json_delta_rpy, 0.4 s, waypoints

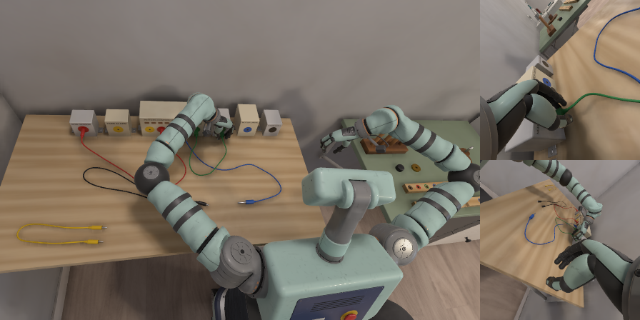R 492 -161 963, 0 1 -100, 24 97 1, 26, tips 13 20 104, 18 59 105, 4 59 105. L 644 188 845, -1 0 -100, -25 97 0, 19, tips 13 -24 104, 18 -54 106, 3 -56 105. Base. Camera 10 372 1653, 53 -24 -81, -15 -97 19

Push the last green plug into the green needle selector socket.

{"right": {"position": {"x": 0.4, "y": -0.1, "z": -0.2}, "rotation": {"roll": -0.1, "pitch": 0.3, "yaw": 0.1}, "thumb": {"thumb_x": 0.0, "thumb_y": -0.5, "thumb_z": 0.1}, "index": {"index_x": -0.2, "index_y": 0.4, "index_z": 0.1}, "middle": {"middle_x": 0.0, "middle_y": 0.9, "middle_z": 0.1}}, "left": {"position": {"x": 0.4, "y": 0.0, "z": -0.1}, "rotation": {"roll": 0.0, "pitch": -0.3, "yaw": -0.7}, "grip": 0.11, "thumb": {"thumb_x": 0.1, "thumb_y": -5.3, "thumb_z": 1.0}, "index": {"index_x": 0.0, "index_y": 9.6, "index_z": 0.1}, "middle": {"middle_x": 0.0, "middle_y": 0.3, "middle_z": 0.2}}, "base": {"forward": -0.1, "left": -0.3, "turn_left": 0.0}}
